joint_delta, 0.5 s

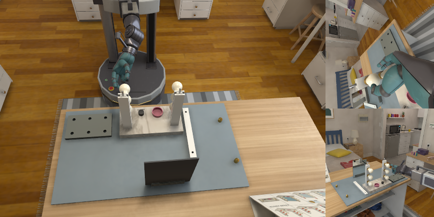R joints -9 86 66 134 34 5, 782 34 244, 99 16 2, 12 -66 -74, 53, tips 14 14 122, 24 82 123, 7 82 123, -8 32 78, -18 32 70. Torso joints 638. Base. Camera 1414 148 973, -56 6 -83, 4 100 5

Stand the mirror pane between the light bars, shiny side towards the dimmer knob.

R536488496109348417499t500500500i501500500m500500500r500500499l500500500 B500500500
